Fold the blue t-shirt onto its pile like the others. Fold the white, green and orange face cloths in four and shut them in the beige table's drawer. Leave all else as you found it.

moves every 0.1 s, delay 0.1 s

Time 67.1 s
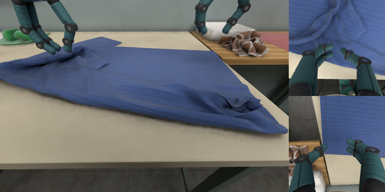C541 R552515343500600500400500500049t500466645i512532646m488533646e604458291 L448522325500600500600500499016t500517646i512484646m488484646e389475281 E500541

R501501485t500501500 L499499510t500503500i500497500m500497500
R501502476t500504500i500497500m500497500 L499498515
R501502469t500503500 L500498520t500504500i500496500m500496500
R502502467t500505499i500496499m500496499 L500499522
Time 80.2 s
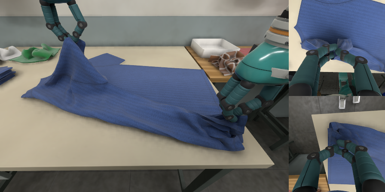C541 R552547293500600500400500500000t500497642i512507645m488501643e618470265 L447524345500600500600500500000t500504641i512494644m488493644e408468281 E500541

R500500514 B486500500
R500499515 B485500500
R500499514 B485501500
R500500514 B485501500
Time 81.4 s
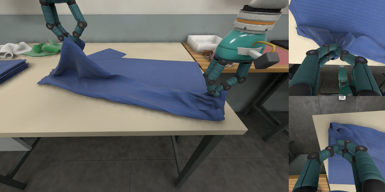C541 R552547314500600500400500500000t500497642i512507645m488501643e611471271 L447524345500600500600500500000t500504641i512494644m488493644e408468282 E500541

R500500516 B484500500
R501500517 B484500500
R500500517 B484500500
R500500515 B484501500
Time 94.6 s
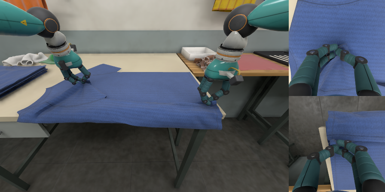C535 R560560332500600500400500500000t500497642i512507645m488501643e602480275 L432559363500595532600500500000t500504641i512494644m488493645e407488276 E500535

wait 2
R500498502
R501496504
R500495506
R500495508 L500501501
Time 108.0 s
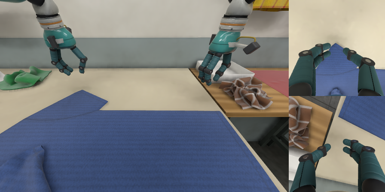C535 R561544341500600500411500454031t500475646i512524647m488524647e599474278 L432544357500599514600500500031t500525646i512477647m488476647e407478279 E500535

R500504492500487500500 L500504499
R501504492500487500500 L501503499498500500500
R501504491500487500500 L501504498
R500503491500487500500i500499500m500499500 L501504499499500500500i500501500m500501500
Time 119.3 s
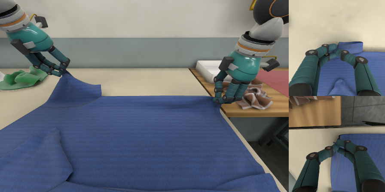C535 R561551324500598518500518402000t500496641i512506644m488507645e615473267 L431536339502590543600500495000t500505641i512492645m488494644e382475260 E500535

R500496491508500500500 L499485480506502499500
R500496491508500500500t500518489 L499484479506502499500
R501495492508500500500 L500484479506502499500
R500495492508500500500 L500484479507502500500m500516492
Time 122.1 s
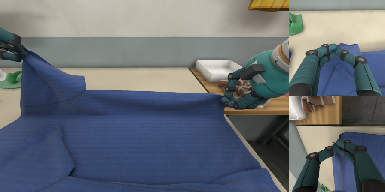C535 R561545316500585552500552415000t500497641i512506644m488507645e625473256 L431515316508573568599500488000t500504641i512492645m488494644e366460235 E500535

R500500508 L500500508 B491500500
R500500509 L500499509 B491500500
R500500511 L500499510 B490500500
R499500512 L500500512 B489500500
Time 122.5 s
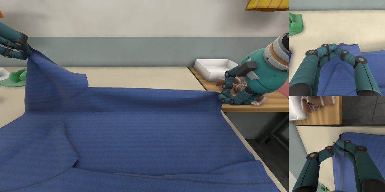C535 R561545320500585552500552415000t500497641i512506644m488507645e624473257 L431515320508573568599500488000t500504641i512492645m488494644e367462238 E500535

R500500512 L500500512 B488500500
R500500512 L500499512 B487500500
R500500513 L500499513 B486500500
R500500514 L500500515 B486500500
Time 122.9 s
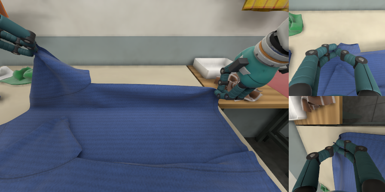C535 R561545326500585552500552415000t500497641i512506644m488507645e623473260 L431515326508573568599500488000t500504641i512492645m488494644e368464241 E500535

R500499515i500483491 L500500515 B485500500
R500499515 L500500515 B485500499
R500500515 L500499515 B484500499
R500500516 L501499516 B484500500
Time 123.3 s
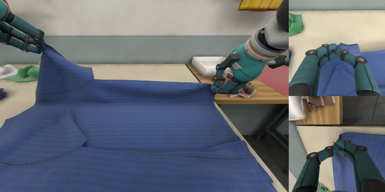C535 R561544332500585552500552415000t500497641i512506644m488507645e620474262 L431515332508573568599500488000t500504641i512492645m488494644e370466245 E500535

R500500516 L500500516 B484500500
R500500517 L500500516 B484500500
R500500517 L500500517 B483500500
R500500516 L500499517 B483500500
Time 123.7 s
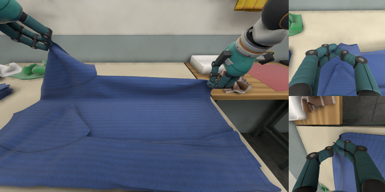C535 R561545340500585552500552415000t500497641i512506644m488507645e617474265 L431515340508573568599500488000t500504641i512492645m488494644e372468249 E500535

R500500516 L500499516 B483500500
R500500517 L500500516 B483500500
R500500517 L500500517 B483500500
R500499517 L500500517 B484500500
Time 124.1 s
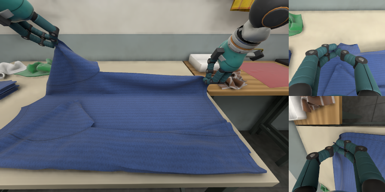C535 R561545347500585552500552415000t500497641i512506644m488507645e614475268 L431515347508573567599500488000t500504641i512492645m488494644e375469254 E500535

R500499516 L500500516 B484500500
R500500516 L500500516 B484500500
R500500515 L500499515 B484500500
R500499515 L500499515 B485500500
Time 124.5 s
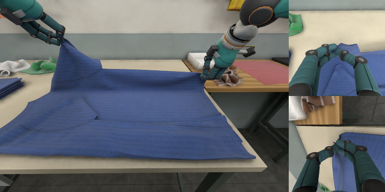C535 R561545354500585552500552415000t500497641i512506644m488507645e610475271 L431515354508573567599500488000t500504641i512492645m488494644e378471258 E500535

R500500515 L500499515 B485500500
R500501514 L500500514e507498508 B486500500
R500500513 L500500513 B487500500
R500499513 L500499513 B487500499
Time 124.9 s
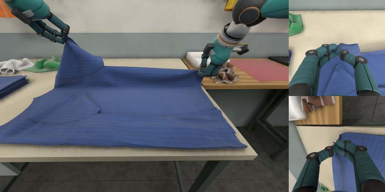C535 R561545361500585552500552415000t500497641i512506644m488507645e606476274 L431515361508573567599500488000t500504641i512492645m488494644e382471262 E500535

R500500512 L500501512 B488500499
R499500511 L500500511 B489500500
R500500511 L500500510 B489500500
R500500510 L500500510 B490500500
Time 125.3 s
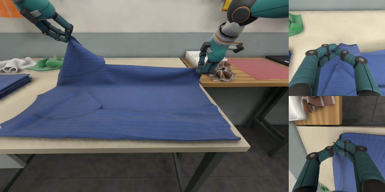C535 R561545366500585552500552415000t500497641i512506644m488507645e602477276 L431515366508574567599500488000t500504641i512492645m488494644e385472265 E500535

R500499508 L500499508 B491500500
R500500508 L500499508501500500500 B492500500
R500501507 L500501507 B494500500
R500500506 L500501506 B495500500
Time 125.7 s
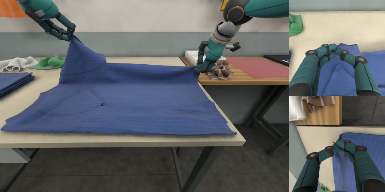C535 R561545370500585552500552415000t500497641i512506644m488507645e599477278 L431515370508573568599500488000t500504641i512492645m488494644e387472267 E500535

R500500505 L500500505 B495500500
R500500503 L500500504 B496500500
R500499502 L500499502 B497500500
R500500502
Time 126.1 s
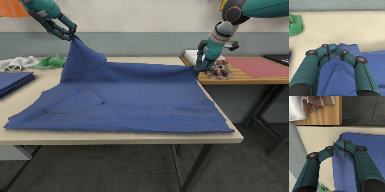C535 R561544372500585552500552415000t500497641i512506644m488507645e597478278 L431515372508573568599500488000t500504641i512492645m488494644e389472268 E500535

hold
hold
hold
hold
hold
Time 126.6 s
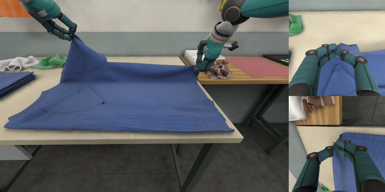C535 R561545372500585552500552415000t500497641i512506644m488507645e597478278 L431515372508573568599500488000t500504641i512492645m488494644e389472268 E500535

hold
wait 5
R500501498 L500503497501500500500
R499503496 L500507492502501500500
R499505494501500500500 L499512488502502499500
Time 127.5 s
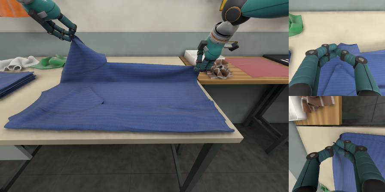C535 R561545371500585552500552415000t500497641i512506644m488507645e597478278 L431516371508572569599500488000t500504641i512492645m488494644e388473267 E500535

R500505493502500500500 L499514485503502499500
R500506492 L500515484504502500500
R500506492501500500500 L500515484504502499500
R500506493501500500500 L500515484504502499500
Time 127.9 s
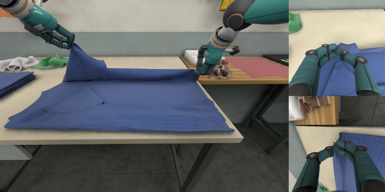C535 R560547368500584554500554416000t500497641i512506644m488507645e600479277 L431522364511569572599500485000t500504641i512492645m488494644e383476262 E500535

R500506492501500500500 L499515484504502499500
R500506492502500500500 L499515484503502499500
R500505492 L499515484503502499500
R500505492501500500500 L500515484504502499500
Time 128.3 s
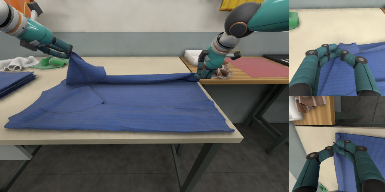C535 R560550365500583556500556417000t500497641i512506644m488507645e602480275 L431529357514565575598500482000t500504641i512492645m488494644e379480255 E500535

R500506492501500500500 L500515484504502499500
R499506492501500500500 L499515484504502500500
R500505492502500500500 L499515483504502500500i500519491
R500505492 L500515483503502499500
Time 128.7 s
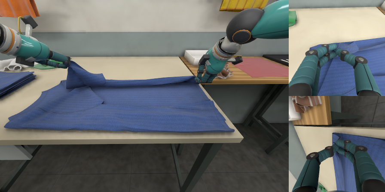C535 R560552361500582557500557418000t500497641i512506644m488507645e605481273 L430535350517560578598500479000t500504641i512492645m488494644e375485249 E500535

R500505492 L500514484502501499500
R500505493 L500514484501501500500
R500505492 L500514483501502500500
R500505492 L500514483
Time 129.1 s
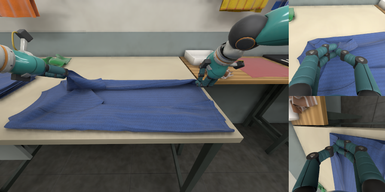C535 R560554358500581558500558419000t500497641i512506644m488507645e607483271 L431541343519558580597500477000t500504641i512492645m488494644e373489242 E500535

R500505492 L499514483501501499500e497515483
R501505492 L500514484501502499500e499520480
R501504492 L500515484501502500500e500521479
R500503492 L500513484502502500500e502523476
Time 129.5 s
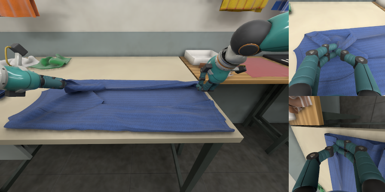C535 R560556354500581558500558419000t500497641i512506644m488507645e609484270 L431547335522556580597499474000t500504641i512492645m488494644e372495234 E500535

R500506491 L500514482e504527474
R500504492 L500512483501501500500e505526473
R500505492 L500514484501501500500e506523474
R500503494 L500511487502501500500e506518478
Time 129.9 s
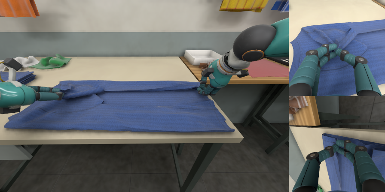C535 R560558351500581558500558419000t500497641i512506644m488507645e610485268 L431553327523555580596500472000t500504641i512492645m488494644e373506224 E500535

R500503495 L500509488501501500500e505514482
R500503496 L500506491e504510487
R500502497 L500504495e503507491
L500502497e502504495
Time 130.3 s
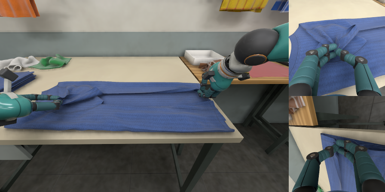C535 R560560349500581558500558419000t500497641i512506644m488507645e611486267 L431557323524554580596500471000t500504641i512492645m488494645e375512216 E500535

hold
hold
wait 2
L500500500500501500500
hold
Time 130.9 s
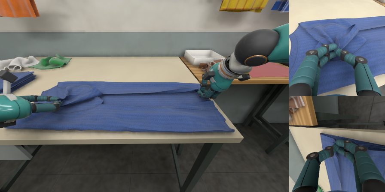C535 R560560348500581558500558419000t500497641i512506644m488507645e611486267 L431557322524554580596500471000t500504641i512492645m488494645e376513214 E500535

hold
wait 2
R500500499 L500500499500501500500
R500500497 L500500496500502500500e499500496
R500500496 L500500494499503500500e498498495
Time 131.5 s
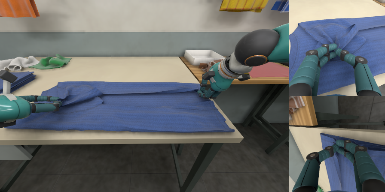C535 R560560348500581558500558419000t500497641i512506644m488507645e611486267 L431557322525554580595500470000t500504641i512492645m488494645e375512215 E500535

R500499495 L500500492498504501500e496494496
R500498495 L500499492498504501500e494492497
R500501494 L500500491498504501500e494492497
R500501495 L500500493499504500500e495493497
